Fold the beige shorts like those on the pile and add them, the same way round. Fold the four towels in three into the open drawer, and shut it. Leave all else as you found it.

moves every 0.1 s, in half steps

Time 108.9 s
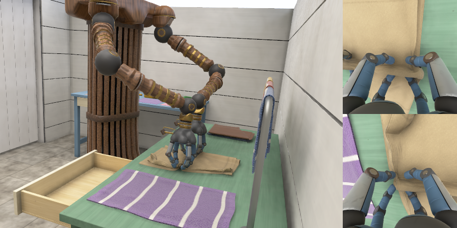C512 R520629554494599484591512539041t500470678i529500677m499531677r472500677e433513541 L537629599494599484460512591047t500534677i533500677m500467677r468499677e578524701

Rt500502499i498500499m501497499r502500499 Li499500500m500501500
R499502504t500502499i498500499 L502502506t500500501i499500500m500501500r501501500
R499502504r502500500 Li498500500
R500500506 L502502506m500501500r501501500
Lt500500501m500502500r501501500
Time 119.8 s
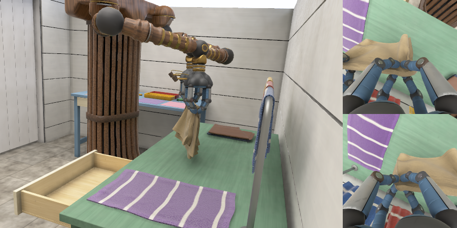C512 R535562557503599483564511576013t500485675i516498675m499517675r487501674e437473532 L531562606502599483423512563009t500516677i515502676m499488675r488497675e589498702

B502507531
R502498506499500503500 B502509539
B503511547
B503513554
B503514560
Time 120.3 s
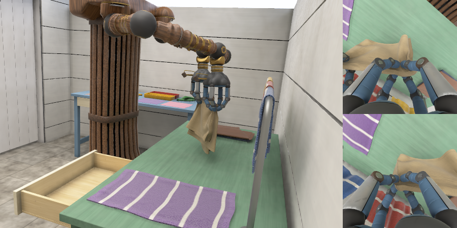C512 R563562581505599484550512586012t500485675i516498675m499517675r487500674e468473538 L550562628505599484414512549009t500516677i515502676m499488675r488497675e591498730

B503515566
B504516571
B504517575
B504517578
B504518580
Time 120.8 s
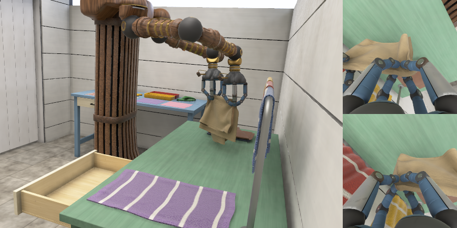C512 R594562623508599485527512596012t500485675i516498675m498517675r487500674e517472560 L570562665508599485404512526009t500516677i515502676m499487675r488497675e583498778

B504518582
R497496503499500498500 Lm501515491 B504519582
B504518581
B504518579
B504517577
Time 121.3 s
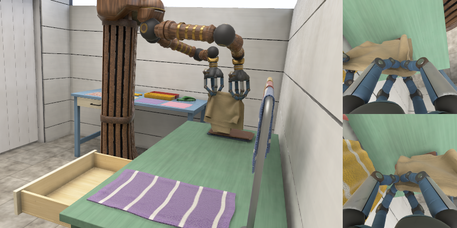C512 R618562689513598489494512599012t500485675i516499675m498517675r487500674e562472599 L582562721513598489401512493009t500516677i515502676m499487676r488497675e559498828

B504517574
B504516570
B503515565
B503513558
B503511552
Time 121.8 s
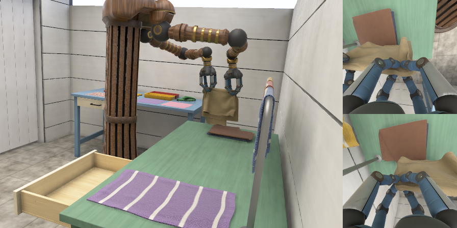C512 R621562741516598492470512595012t500485675i516499675m498517675r487500674e590472642 L578562763515598492406512469009t500516677i515502676m500487676r488497675e529498862

L497496497502500499500 B503510545
B502508537
B501506528
B501505520
B501503512
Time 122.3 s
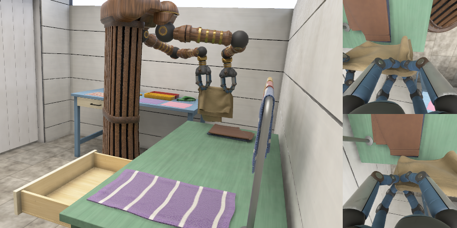C512 R618562765517598494459512590012t500485675i516499675m498517675r487500674e599472666 L572562782516598494410512458009t500516677i515502676m500487676r488497675e510497875

hold
hold
hold
hold
hold
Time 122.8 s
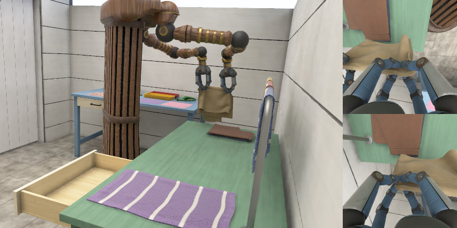C512 R618562765517598494459512590012t500485675i516499675m498517675r487500674e600472667 L572562782516599495410512458009t500516677i515502676m500487676r488497675e509497876

hold
hold
hold
hold
hold
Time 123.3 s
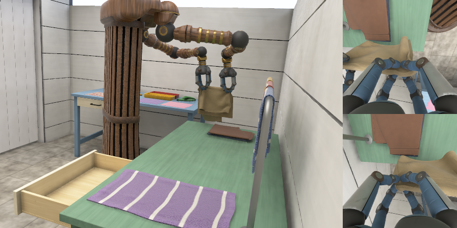C512 R618562765517598494459512590012t500485675i516499675m498517675r487500674e600472667 L572562782516599495410512458009t500516677i515502676m500487676r488497675e509497876

hold
hold
hold
hold
hold
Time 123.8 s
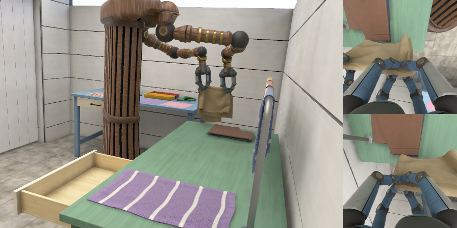C512 R618562765517598494459512590012t500485675i516499675m498517675r487500674e600472667 L572562782516599495410512458009t500516677i515502676m500487676r488497675e509497876

hold
hold
hold
hold
hold
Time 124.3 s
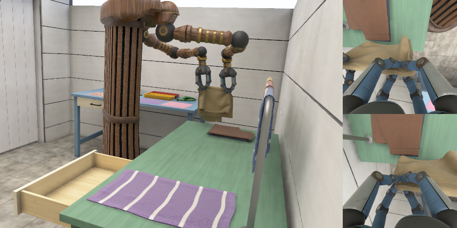C512 R618562765517598494459512590012t500485675i516499675m498517675r487500674e600472667 L572562782516599495410512458009t500516677i515502676m500487676r488497675e509497876

hold
hold
hold
hold
hold
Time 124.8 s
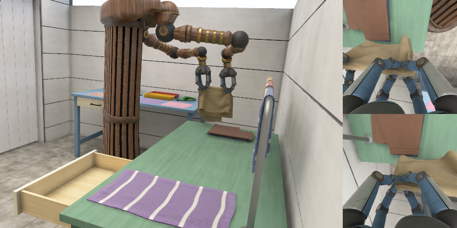C512 R618562765517598494459512590012t500485675i516499675m498517675r487500674e600472667 L572562782516599495410512458009t500516677i515502676m500487676r488497675e509497876

hold
hold
hold
hold
hold
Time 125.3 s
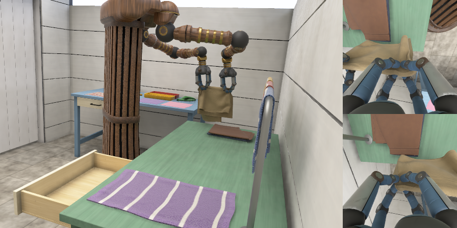C512 R618562765517598494459512590012t500485675i516499675m498517675r487500674e600472667 L572562782516599495410512458009t500516677i515502676m500487676r488497675e509497876

hold
hold
hold
hold
hold
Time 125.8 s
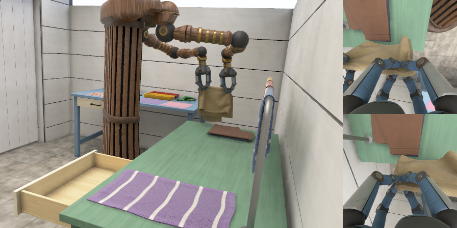C512 R618562765517598494459512590012t500485675i516499675m498517675r487500674e600472667 L572562782516599495410512458009t500516677i515502676m500487676r488497675e509497876

hold
R523498499 L521498500
R547498497 L546498498
R558498496 L556498497
R555500495 L554498497
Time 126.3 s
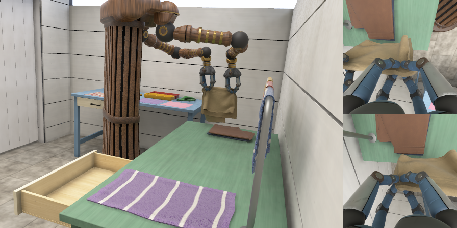C512 R628562765516599494459512590012t500485675i516499675m498517675r487500674e600473667 L582562781516599495410512458009t500516677i515502676m500487676r488497675e513497873

R551498494e501500510 L549498497e523494480
R547498495e502498512 L544498494e525490479
R542496495 L542498495e521496481
R541498495 L541500495e520498479
R541500495 L539500496e520498479
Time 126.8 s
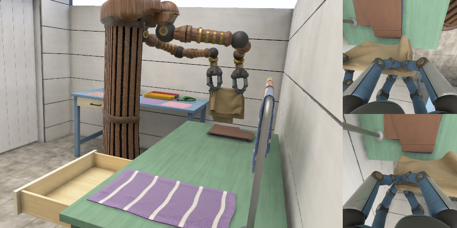C512 R641562763516599494459512590012t500485675i516499675m498517675r487500674e600473668 L595563780516599495410512458009t500516677i515502676m500487676r488497675e519495867

R540502493 L538500494e520496479
R537500492 L534500493
R533498491 L531500492
R529500493 L527500493
R527500493 L525500494
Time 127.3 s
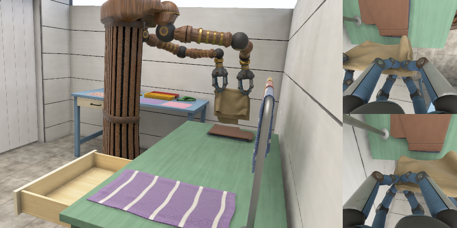C512 R651563761516599494459512590012t500485675i516499675m498517675r487500674e600474670 L605563778516599495410512458009t500516677i515502676m500487676r488497675e525494861

R525500494 L523502495
R523502495 L519504494
R519502494499502498500 L517502494
R517502494 L513502496
R513502496 L511502494
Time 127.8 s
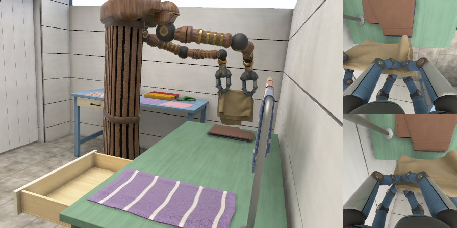C512 R657565759516598494460512591012t500485675i516499675m498517675r487500674e600475671 L611565777516599495410512458009t500516677i515502676m500487676r488497675e528495857

R510502497 L507504496
R508502498 L504504499
R504504499 L502504499
R500506500 L499506498497500499500
R497508499 L495508497e501502497
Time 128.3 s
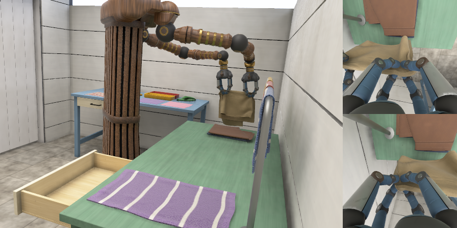C512 R660567758517598494460512591012t500485675i516499675m498517675r487500674e600477671 L613567776516598494410512458009t500516677i515502676m500487676r488497675e529496855

R496512493 L492514494
R492518488e501510504 L490518489
R491526484e500510500 L488526483
R491530480 L489530480
R489530478 L489530478
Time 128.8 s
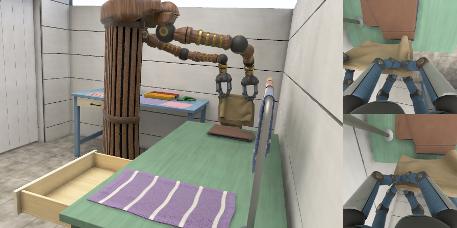C512 R658574754517598494460512591012t500485675i516499675m498517675r487500674e599479669 L612574772516598494410512458009t500516677i515502676m500487676r488497675e529499853

R488530476 L486530477
R489526478 L487526479502500499500
R489522478502500499500 L488524481504500499500
R489520478504500499500 L487522479504500499500e508506480
R489520478504500499500 L486522477504500499500e507506481
